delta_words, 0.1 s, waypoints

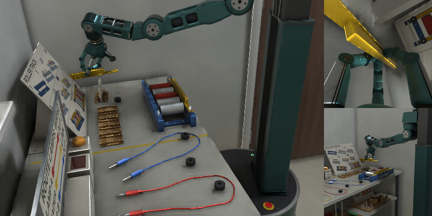R -370 509 1366, -48 88 0, -68 -37 -64, 8, tips 0 -9 148, 16 9 152, -7 4 148. Base. Camera 603, -2 46 89, 100 5 0

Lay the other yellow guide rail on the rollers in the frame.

R up 38 tipaway 0 close 7t500506497i480489489m510493492 B500500500
